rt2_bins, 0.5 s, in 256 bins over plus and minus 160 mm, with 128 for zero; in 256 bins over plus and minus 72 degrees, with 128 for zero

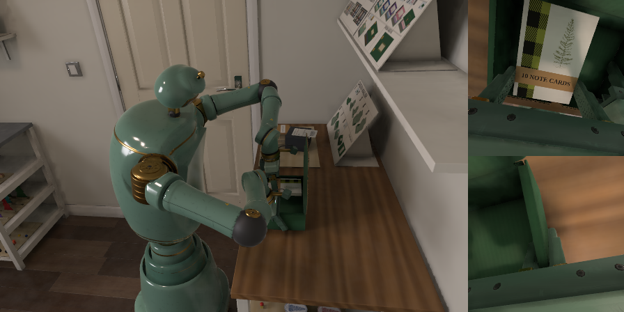R 468 -68 19, 47 0 -88, 0 -100 0, 9. L 435 78 91, 14 2 -99, 0 -100 -2, 87. Base. Camera 484 -972 845, -16 85 -51, 99 15 -7

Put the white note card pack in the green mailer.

0 128 128 128 128 128 128 255 132 124 77 128 128 128 75 128 128 128
